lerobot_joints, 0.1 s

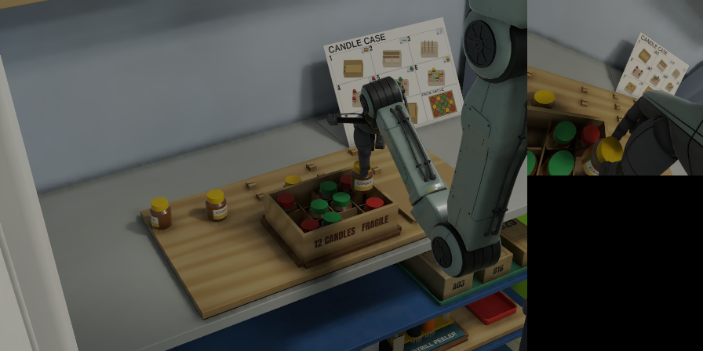R joints 20 1 123 -15 -90 22, 506 -191 992, 1 2 -100, 69 -73 -1, 20, tips 20 29 148, 20 83 150, 8 55 76, -13 51 68. Torso joints 754. Base. Camera -394 895 1860, 64 -55 -54, -68 -74 -5
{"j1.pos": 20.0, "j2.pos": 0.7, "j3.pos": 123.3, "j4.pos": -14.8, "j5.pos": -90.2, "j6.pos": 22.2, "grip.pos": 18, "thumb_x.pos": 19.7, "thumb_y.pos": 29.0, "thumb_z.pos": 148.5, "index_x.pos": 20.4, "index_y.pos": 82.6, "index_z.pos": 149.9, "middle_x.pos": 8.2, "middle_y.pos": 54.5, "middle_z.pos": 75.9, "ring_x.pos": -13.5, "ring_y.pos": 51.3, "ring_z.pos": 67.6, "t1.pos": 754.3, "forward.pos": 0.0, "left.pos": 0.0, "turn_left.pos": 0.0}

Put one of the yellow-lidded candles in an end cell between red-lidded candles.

{"j1.pos": 20.0, "j2.pos": -0.9, "j3.pos": 120.9, "j4.pos": -14.8, "j5.pos": -86.2, "j6.pos": 23.2, "grip.pos": 4, "thumb_x.pos": 20.8, "thumb_y.pos": 43.9, "thumb_z.pos": 145.3, "index_x.pos": 22.4, "index_y.pos": 68.2, "index_z.pos": 146.6, "middle_x.pos": 8.2, "middle_y.pos": 54.6, "middle_z.pos": 75.9, "ring_x.pos": -13.4, "ring_y.pos": 50.9, "ring_z.pos": 67.8, "t1.pos": 754.3, "forward.pos": 0.1, "left.pos": 0.0, "turn_left.pos": 0.0}
